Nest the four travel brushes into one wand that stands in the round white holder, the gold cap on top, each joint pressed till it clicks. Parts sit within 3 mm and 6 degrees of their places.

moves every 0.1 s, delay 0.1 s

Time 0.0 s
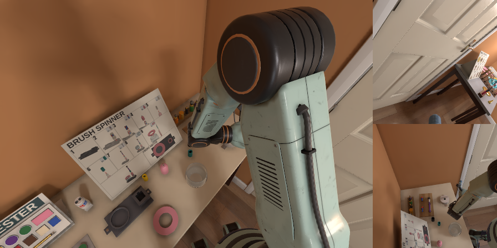C549 R573609333600507503505479402142t500418647i571541647m429541647e527525302

hold
B501498500
B504493500
B508486500
B512479500
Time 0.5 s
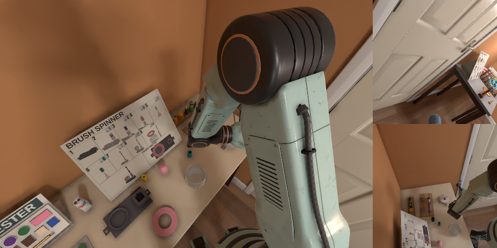C549 R573609334600507503505479402142t500418647i571541647m429541647e527525303

B515474500
B517470500
B518467500
B519467500
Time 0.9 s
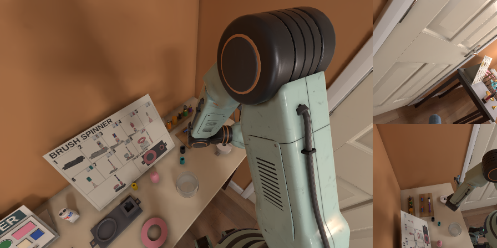C549 R573609333600507503505479402142t500418647i571541647m429541647e527525302

B519468500
B517470500
B514473500
B512479500
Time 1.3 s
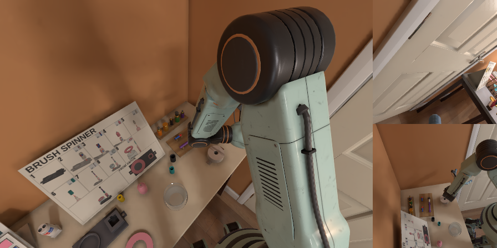C550 R572610333600507503505478402142t500418647i571541647m429541647e526525302

B509486500
B504493500
hold
hold
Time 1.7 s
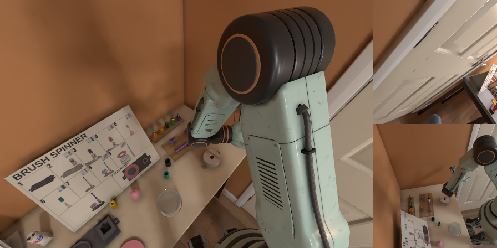C550 R573609333600507503505478402142t500418647i571541647m429541647e526525302

hold
hold
hold
hold
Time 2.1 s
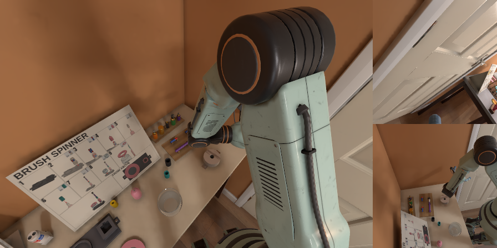C549 R573609333600507503505479402142t500418647i571541647m429541647e527525302

hold
R497501502502501502500t500512500i490494500m510494500
R493502505505502504500
R488504508508503507500t500511500i491495500m509495500
R485506510510504509500t500507499i491495499m509495499
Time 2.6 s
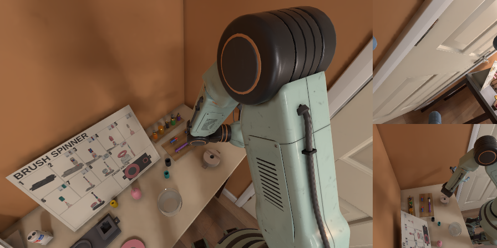C549 R570610335599511502503484401126t500429647i562535647m438535647e526525301

R481507513512506511500t500506500i491495500m509495500
R478508516514508513500t500505500i491495500m509495500
R474510518514508514500t500506500i490494500m510494500
R471512519514507514500t500507500i490494500m510494500
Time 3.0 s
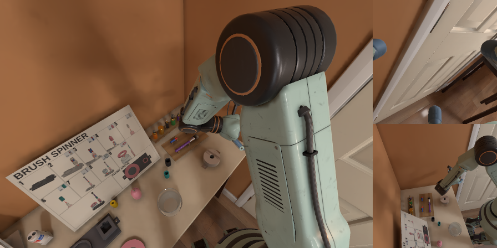C549 R561614341596529496495503400107t500436647i552530647m448530647e525525301

R470512520513507514500t500508500i490494500m510494500
R469512521513508514500t500508500i490494500m510494500
R469512521513508514500t500508500i490494500m510494500
R469512521512508514500t500508500i490494500m510494500
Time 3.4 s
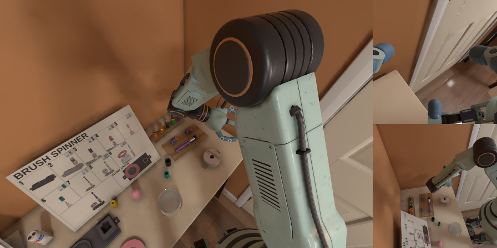C549 R547620349587549493481520404082t500445647i540523647m460523647e523527303

R470511521511508514500t500508500i489494500m511494500
R470511521511509514500t500511500i489494500m511494500
R469511520511510514500t500512500i489494500m511494500
R469511520510509514500t500512500i489494500m511494500
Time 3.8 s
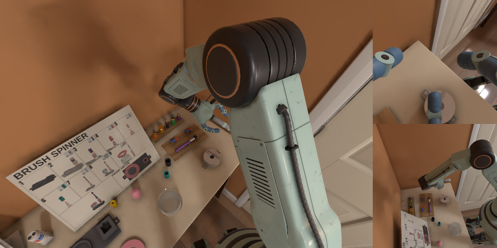C549 R533625359574567492463530412056t500457647i528516647m472516647e521530306

R470511521510509514500t500512500i495497500m505497500
R470511521509510514500t500513500i495497500m505497500
R469511521509510514500i498499499m502499499
R469510521508510514500t500507497i488493495m512493495
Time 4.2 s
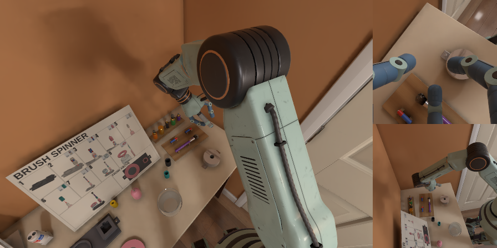C549 R519631368557582492444532424034t500472647i520512647m480512647e520534309

R470509520508509513500t500504500i499500500m501499500
R470509520508510513500t500507498i492495497m508495497
R469509520507510513500t500512495i488493493m512493493
R468509521506510514500t500500501i504502501m496502501
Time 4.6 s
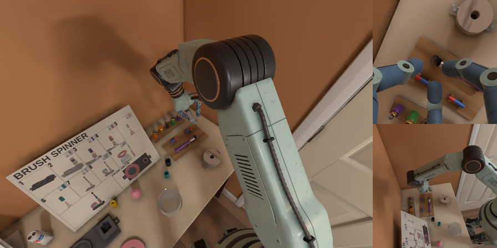C549 R504635377539592495427528437019t500480645i514508645m486508645e518539313

R469510521506510513500
R470511521506510513500
R470513520505511513500
R472515519504511512500
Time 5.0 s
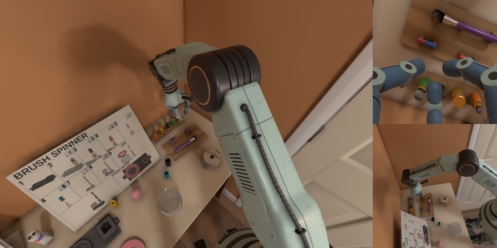C549 R490639386520598498414517452026t500478647i518510646m482510646e516546318

R475516517503510511500
R479517514502509510500
R484516511502508508500
R489515508501506506500
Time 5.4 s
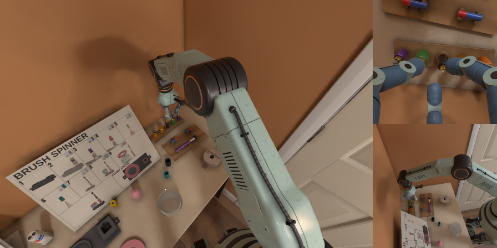C549 R479646393505600500406505465027t500478647i519511646m481511646e514553322

R493513505500504504500
R496509503500502503500
R498505501
hold
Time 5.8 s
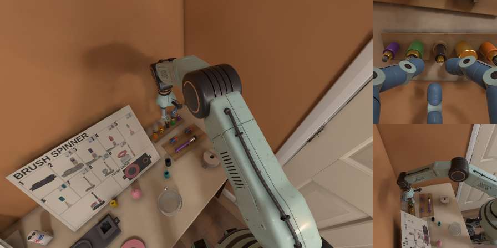C549 R476651395500600500404500471027t500478647i519511646m481511646e514557324

R500500500500500500500
hold
R499501500
R496504499
R493509498
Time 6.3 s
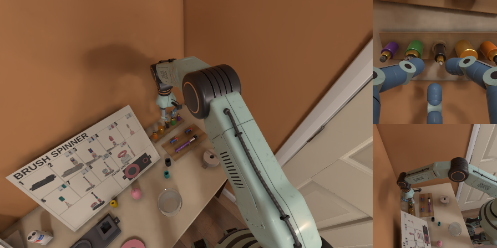C549 R475652395500600500404500471027t500478647i519511646m481511646e513557324

R494517499
R497525500
R499525500
R500522499t500506500i496498501m504498501
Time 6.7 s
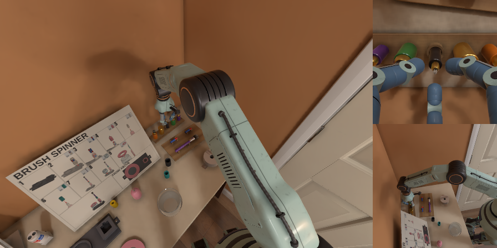C549 R473661395500600500404500471028t500478647i519511646m481511646e511562326

R500517499
R500512500t500506500i496498500m504498500
Rt500506500i495497500m506497500
Rt500506500i495497500
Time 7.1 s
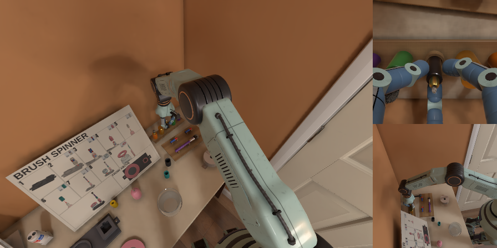C549 R473667394500600500404500471017t500485647i515509647m485509647e511565327

R500500500t500504500i495497500m505497500
Rt500504498i495497497m505497497
Rt500509494i488493492m513492492
Rt500515491i482490488m519489487
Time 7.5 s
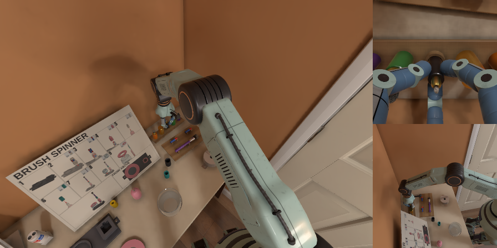C549 R473667395500600500404500471013t500487647i513508647m487508647e511565327

R500499500t500516491i481489487m520488486
R500492500t500515492m519489487
R500483500i481490488m519489488
R500471500
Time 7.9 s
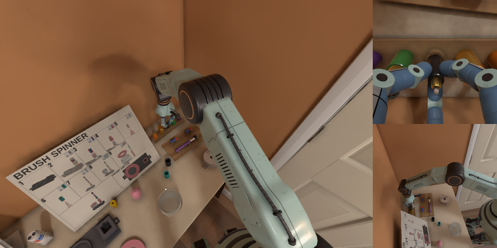C549 R473663395500600500404500471012t500488646i513507646m487507646e511563326

R502462498t500512494i484492491m516491491
R510459492t500510495i486494493m514493492
R521463483502500501500
R531477475504500502500t500511495i485493492m515492492
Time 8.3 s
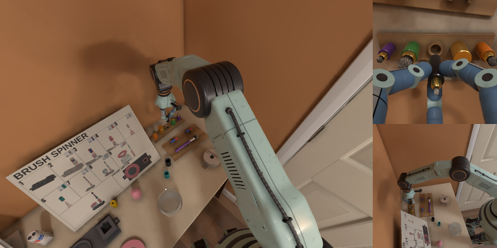C550 R478647391499600502404500471012t500487646i513507646m487507647e516549320

R538490468505500502500
R540498466506500502500t500510495i486493492m514492492
R540500466505500502500t500512494i484492491m516491490
R540500466t500513493i482491490m518490489
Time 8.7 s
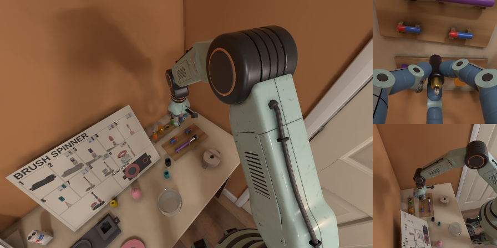C549 R495644377495599511404499471012t500488646i513507646m487507647e527530308

R541499467500500499500t500512494i484492491m516491491
R541500467499500498500t500513493i482491489m518491489
R540500467497500498500t500514492i481490488m520490488
R540500468494500497500
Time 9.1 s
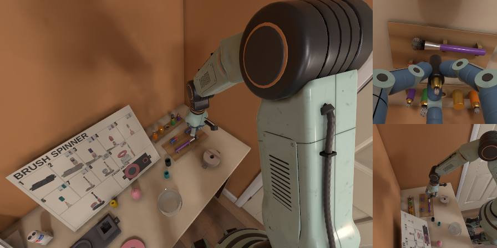C549 R513644363496599510404499471012t500488646i513507646m487507647e535521298

R540500468492500497500
R537505471493500498500t500514493m520489488
R533511474495500498500
R522516483
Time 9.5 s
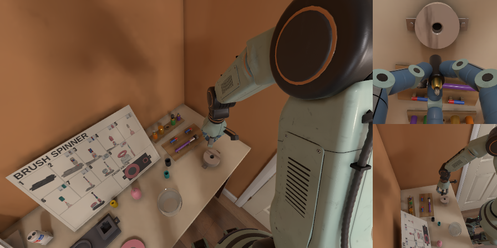C549 R530647349499600502404500471012t500488646i513507646m487507647e541517294

R510516492498500499500t500512493i482492489m518490489
R503510497t500511495i484493491m516491491
Rt500510495i486494492m515493492
R500500500
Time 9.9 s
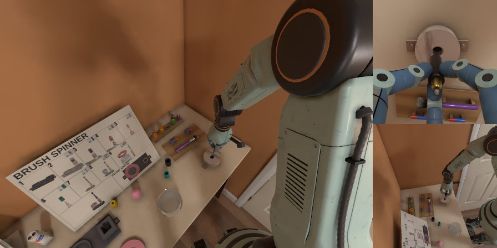C550 R532651347500600500404500471012t500488646i513507646m487507647e541519297

Rt500510495
R499501501
R497507501
R496514501
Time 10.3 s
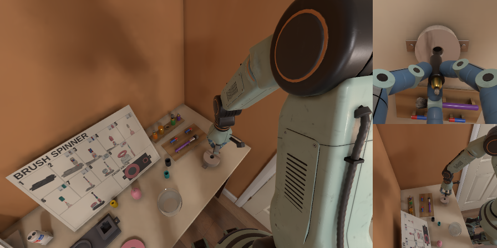C549 R532653347500600500404500471012t500488646i513507646m487508647e541519298

R496519500
R497521500
R499518500
R500514500
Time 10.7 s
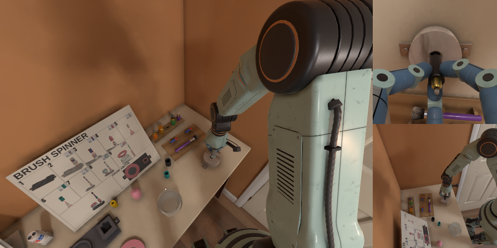C549 R531661347500600500404500471012t500488646i513507646m487508647e539524304

R500512500
R500511500
R500511500
R500510500
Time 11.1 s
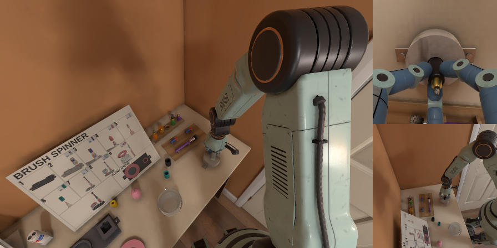C549 R531666348500600500404500471012t500488646i513507646m487508647e538527308

R500506500i484494492m516492491
hold
Rt500511494i483493491m517492490
Rt500513494i482492490m519491489
Rt500510495i485493492m515492492
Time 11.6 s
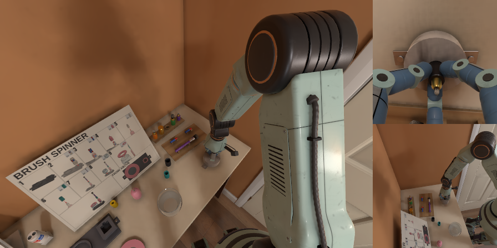C549 R530667348500600500404500471012t500488646i513508646m487508647e538528309

Rt500503499i495498498m505497498
Rt500499500i501501500m499500500
Rt500497500i503502500m497502500
Rt500495500i504502500m496502500
Ri503502500m497502500
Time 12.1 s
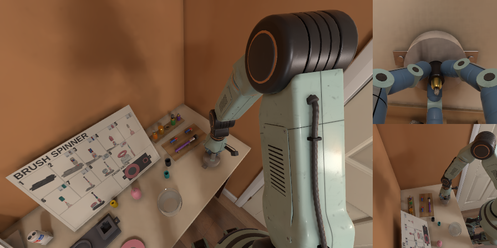C549 R530667348500600500404500471017t500486646i515509646m485508647e538528309

Rt500496500i501501500
hold
R500499500t500494500i504502500m496502500
R500491500
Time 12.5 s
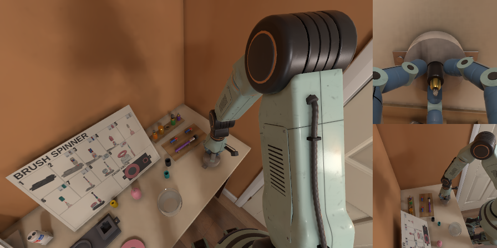C549 R530667348500600500404500471024t500480647i517510646m482510647e538528309

R500481500
R499467503
R495459508
R486465521
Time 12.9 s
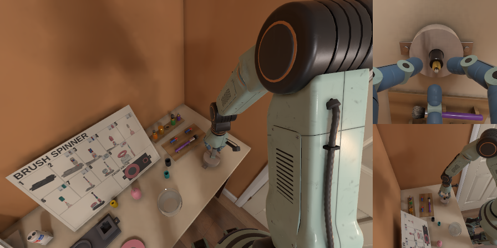C549 R529654349500600500404500471032t500476647i521512647m479512647e539521300

R477479535500499500500
R472493543500498500500
R470500545500497500500
R469503546500497500500
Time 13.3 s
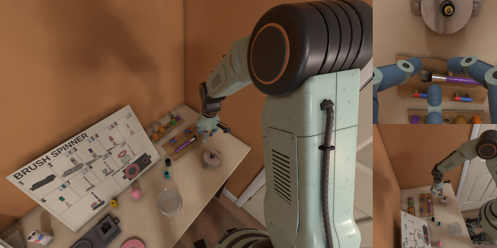C549 R518649366500600500405500468032t500476647i521512647m479512647e535526306

R470503545500497500500
R470503545501496500500
R471503545501496500500
R470504545501497501500
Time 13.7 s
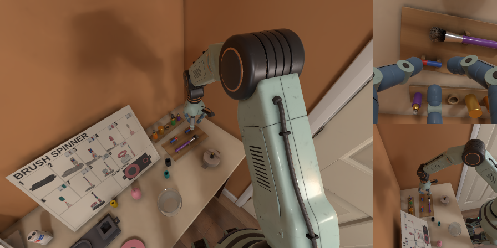C549 R505650386501600499407501463032t500476647i521512647m479512647e528540318

R470504545501497501500
R471503544501497500500
R473503542
R479503533
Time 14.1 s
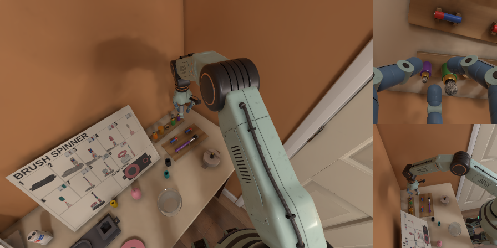C549 R492651405501600499409501459032t500476647i521512647m479512647e521560329

R486502522
R493500511
hold
hold
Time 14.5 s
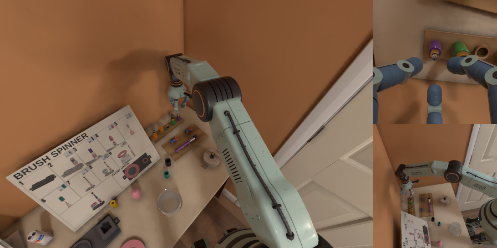C549 R488651410501600500409500459032t500476647i521512647m479512647e519569332

hold
R500507501
R499515501
R499524500
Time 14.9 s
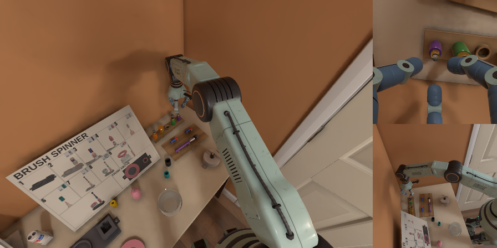C549 R488655411500600500409500459032t500476647i521512647m479512647e519571333

R500529500
R501529499
R500525500t500505500i496498500m505497500
R500519500
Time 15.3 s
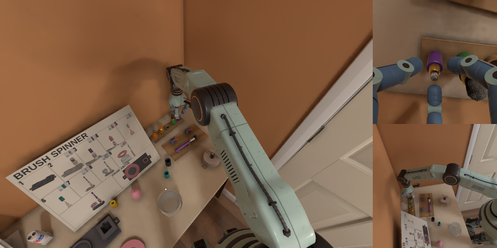C549 R488667411501600500409500460031t500477647i520512647m479511647e518577334

R500513500t500505500i496498500m505497500
R500507500t500505500i496497500m506497499
Rt500505500i496497500m506497499
Rt500505500i496497500
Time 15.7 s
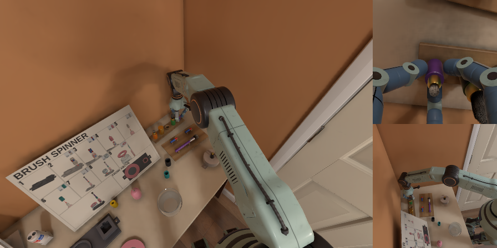C549 R488670411500600500409500460019t500483647i516509647m485509647e518579335

Rt500499500i498499500m500500499
Rt500506497i493496496m508495496
Rt500512494i486492492m515491492
R500499500
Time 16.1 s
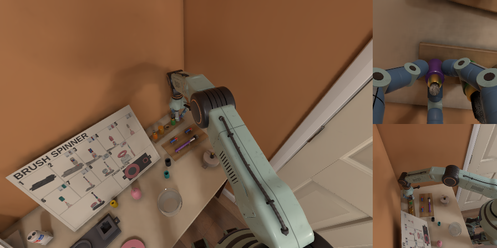C549 R488670411500600500409500460016t500484647i514508646m486508646e518579335

R500492500i487493493
R500484500m513492493
R500472500
R501463498m513491492
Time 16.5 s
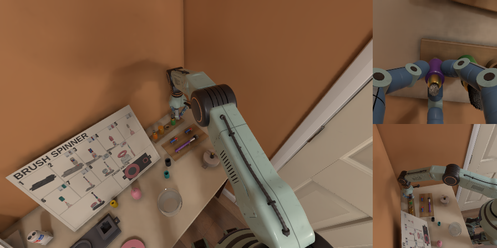C549 R488663411500600500409500460015t500484647i514508646m487508647e519575334

R507460489
R514463479501499501500
R521475468504499502500i486493492
R526489460506500502500t500513493i484492491m515490490
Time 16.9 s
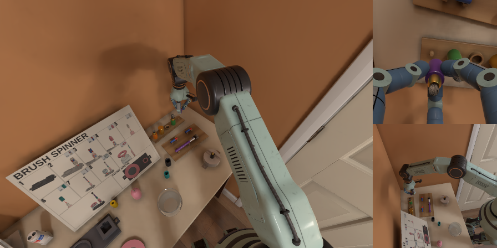C549 R494649402499600504409500459015t500484647i514508646m487508646e523552325

R528497457506500502500t500515492i483491489m517489489
R528499456505500501500i482490489m518488488
R528500455
R529500456500500500500
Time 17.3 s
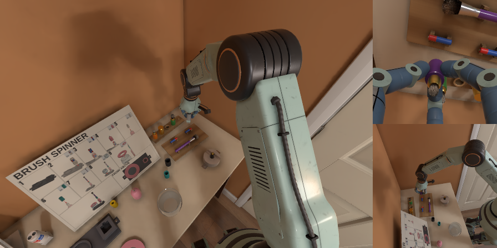C549 R506648384497599512409502459015t500485646i513508646m487508646e530532312

R528500457
R527500458497500499500
R528500458494500498500
R528500459493500497500
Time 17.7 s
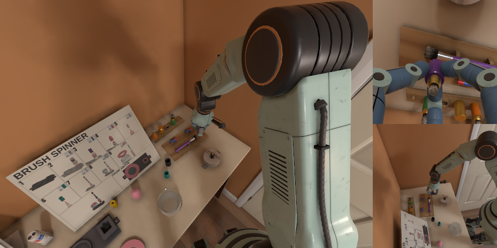C549 R519648365497600509409501459015t500485646i513508646m487508646e536523302

R526501461493500497500
R524503464493500498500
R518506473t500513494i486492492m515490491
R511509484t500514493i484491491m517489490
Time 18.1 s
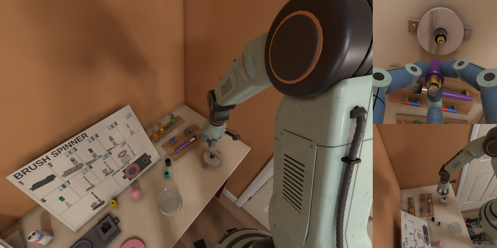C549 R529649349500600501409500459015t500485646i514508646m487508646e540519297

R504506493t500513494i486492492m515490491
R501502498499500499500t500511495i488493494m513492493
hold
R500500500499500500500
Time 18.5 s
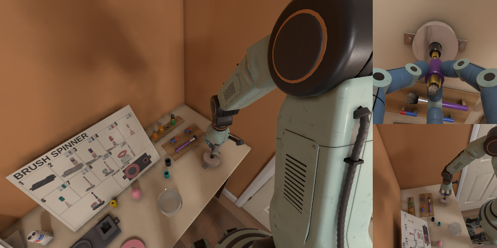C549 R530651347501600500409501459015t500484646i514508646m487508646e540519297

hold
hold
R500507500500500499500t500513493i485491491m515490490
R500513500500500497500t500519489i477487485m523485484
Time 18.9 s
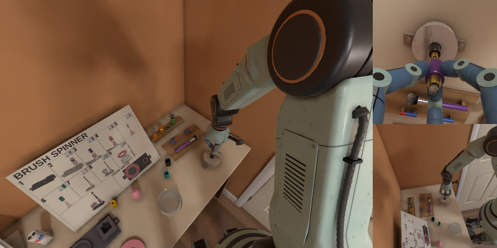C549 R530652348501600500409501459015t500485646i514508646m487508646e540519298

R499515500500500497500t500520488i476486483m524485482
R499514501500500497500
R500512500t500520489
R500511500
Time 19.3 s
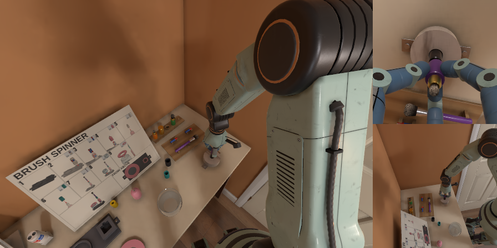C549 R530658348505600499409504459014t500485646i513508646m487508646e538523302

R500510500
R500510500t500521488i475485483m525484482
R500510499t500524486i472484480m528483479
R500507499t500526483i469483475m531482475
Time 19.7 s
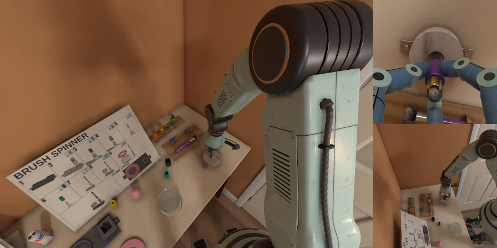C549 R530660348505600500409505459014t500485646i514507645m488507645e537524304

R500503500t500527482i467482473m533482473
R500498500
R500494500t500527483
R500492500t500525485i470483477m530482476
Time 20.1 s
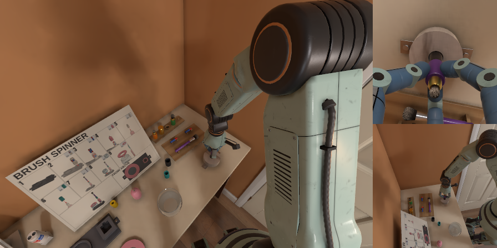C550 R530659348505600500409505459013t500486646i513507645m488508645e538523303

R500494500t500519490i476486484m524485484
R500497500m524485483
hold
Rt500520489
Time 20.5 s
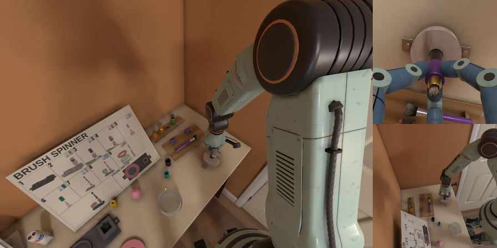C549 R530657348505600500409505459014t500485646i513507646m487507646e538522302

R500501500
R500505500
R500508500t500515492i481489488m519489488
Rt500505498i493496497m507496497
Rt500499500i501500500m499500500
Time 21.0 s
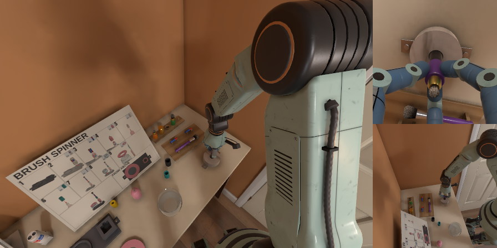C549 R530659348505600499409505459014t500485646i514507646m487507646e537523303

Rt500497500i503502500m497502500
R500501500t500497500i503502500m497502500
R500501500
Rt500498500
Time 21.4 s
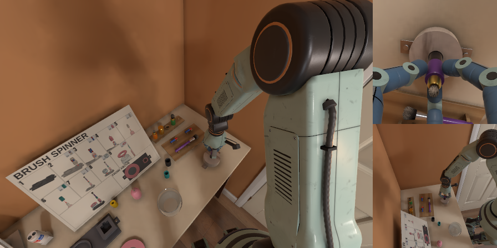C549 R530660348505600500409505459021t500481647i517509646m484509646e537524303

Rm499501500
R500498500t500494500i505503500m495503500
R500490500m495503500
R500480500
